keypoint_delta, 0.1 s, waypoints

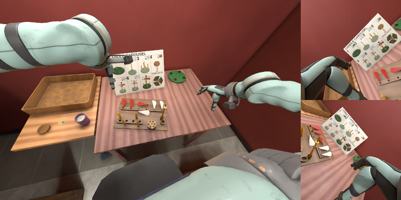R 278 370 284, 0 100 0, -35 0 94, 81, tips 13 -10 103, 18 89 104, 3 90 105. L -144 270 308, 0 100 0, 35 0 -94, 81, tips 13 10 103, 18 -89 104, 3 -90 105. Camera 605, 3 80 60, 100 -4 0

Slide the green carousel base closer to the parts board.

hold
